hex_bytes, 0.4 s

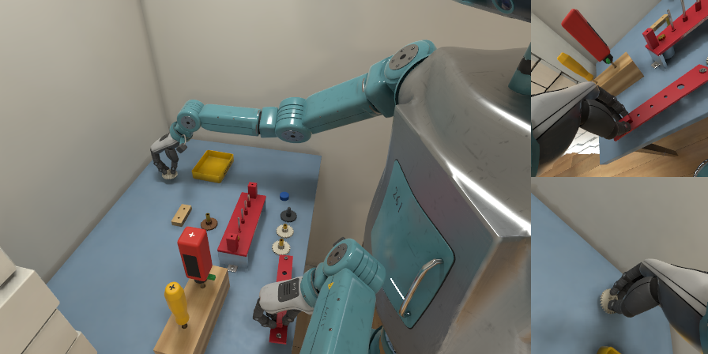R -304 609 778, 0 100 0, -97 0 25, 8, tips 15 34 125, 24 57 125, 6 58 126. L 27 593 293, 1 100 0, 100 -1 -7, 7, tips 15 -36 124, 24 -58 126, 6 -59 125. Base. Camera 657, 0 63 77, 100 0 0

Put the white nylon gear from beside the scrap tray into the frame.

8507984387FA7FD7E4FFF7FF8527E37F27C67E27F67CB7F2800800800800800800FFF800800800800800800800800800800800800
